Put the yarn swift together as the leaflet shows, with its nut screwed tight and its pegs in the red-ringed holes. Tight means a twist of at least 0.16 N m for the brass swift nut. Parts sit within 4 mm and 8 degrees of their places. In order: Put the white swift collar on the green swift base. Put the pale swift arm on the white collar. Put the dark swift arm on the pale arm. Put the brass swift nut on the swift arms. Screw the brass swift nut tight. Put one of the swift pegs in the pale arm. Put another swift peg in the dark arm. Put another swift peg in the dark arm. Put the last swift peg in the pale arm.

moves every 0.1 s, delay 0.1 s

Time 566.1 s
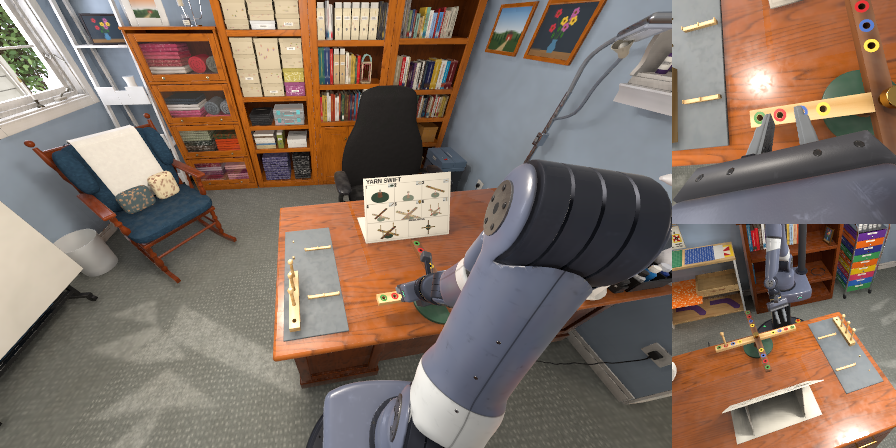C542 R551660347483584551595500532031e549533287

R432501495500477501500
R432501495500477501500
R431501494500478500500
R430502495500478500500
R431505496500479501503
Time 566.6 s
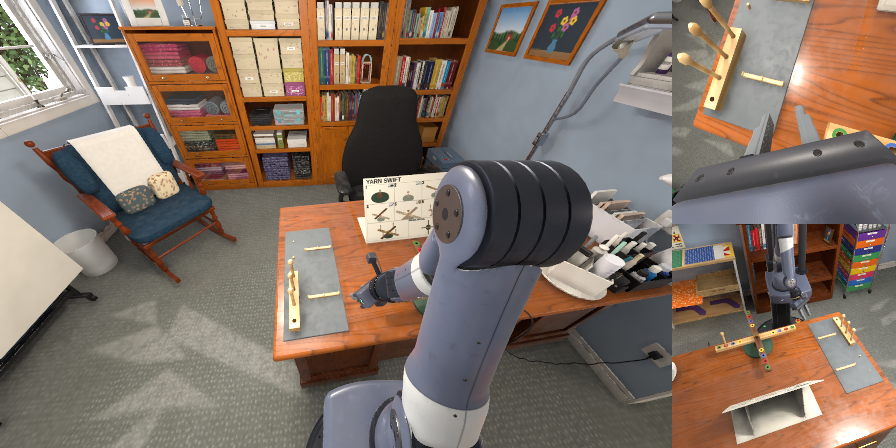C542 R514661344464584540574500568034e536533289

R433509498500480501500
R435512499500482501500
R443516502500486501500
R455519504500490501500
R470516505500493501500
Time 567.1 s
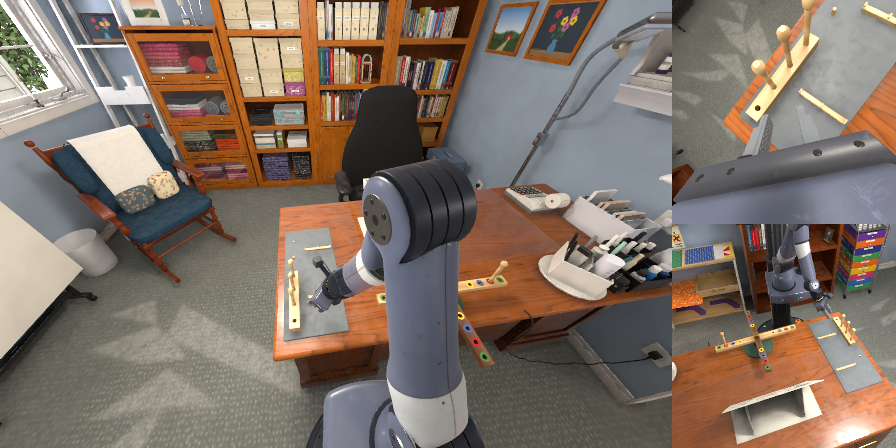C542 R480667343453585525547500588037e520539298

R483512505
R494506503500499501500
hold
hold
R500499500
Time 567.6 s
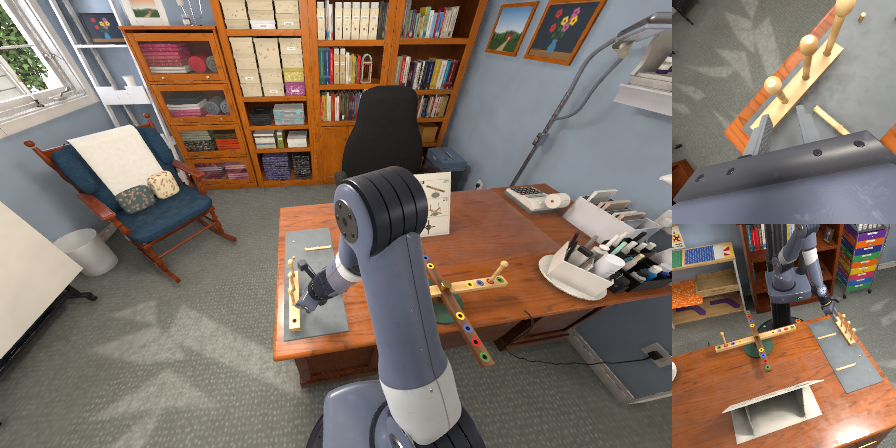C542 R471673345451584522542500591037e514544304

hold
R496503502
R488508506
R482511508499500500496
R481510509
R485507507
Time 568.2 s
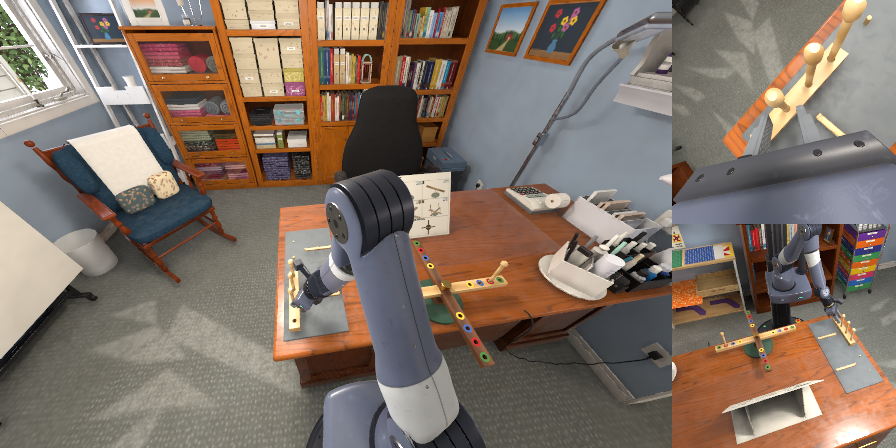C542 R466676347451584522542501591034e510547307

R491503504
R497500501
R500500500
hold
hold
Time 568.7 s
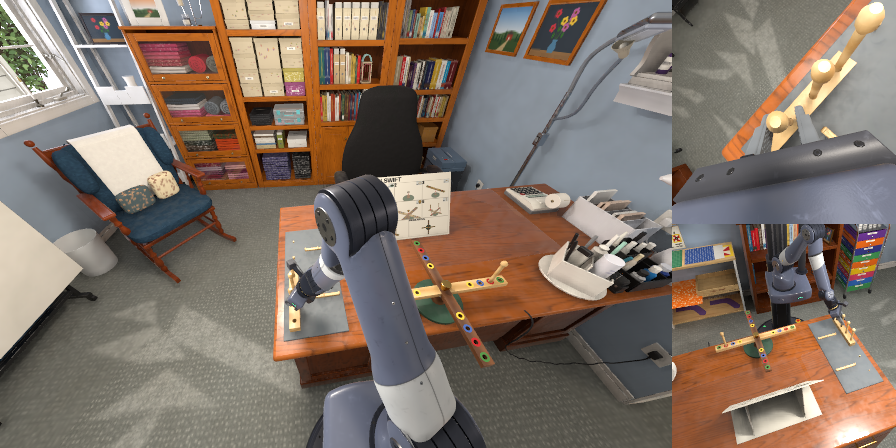C542 R462678349451584521542501591033e507550309

R501499499500499500467
hold
hold
hold
hold
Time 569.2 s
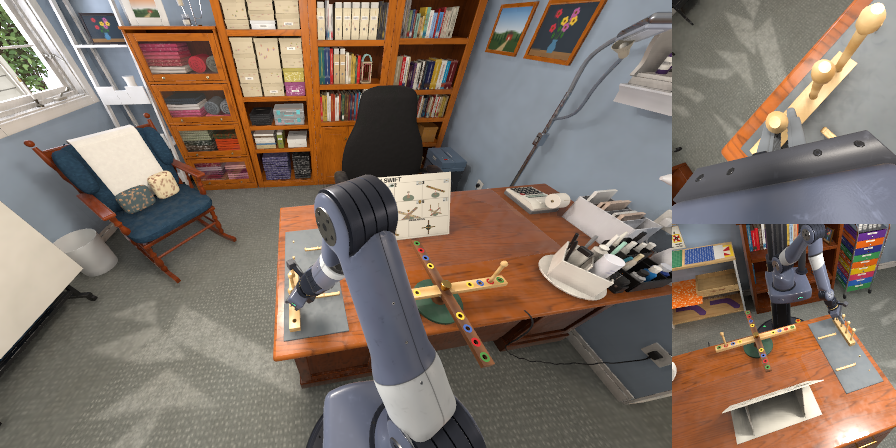C542 R462678349451585521541501591012e507550309

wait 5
R502499499
hold
hold
hold
R501489499
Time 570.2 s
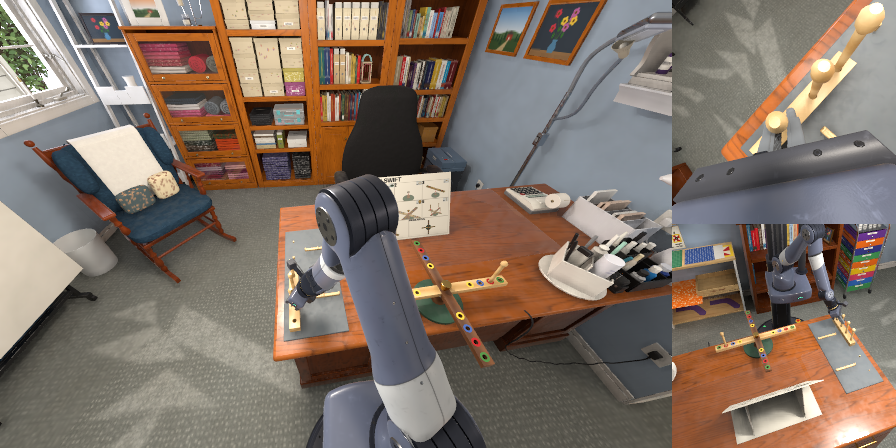C542 R462678349451584521541501591011e507550309

R503476499500501500500
R510463497
R519457495500503500500
R537465491500506500500
R553477487500509500500
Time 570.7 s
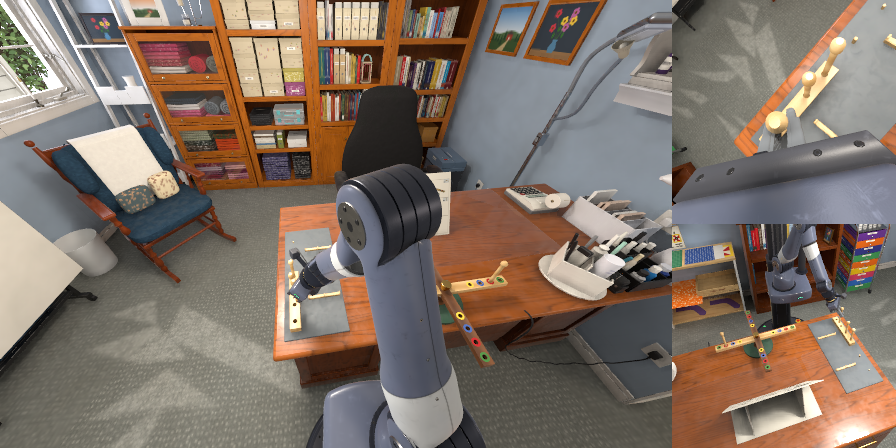C542 R468662348452584523544501590011e515541299

R561488485500512500500
R563494485500513500500
R564496485500515500500
R564497486500516499500
R565497485500518499500
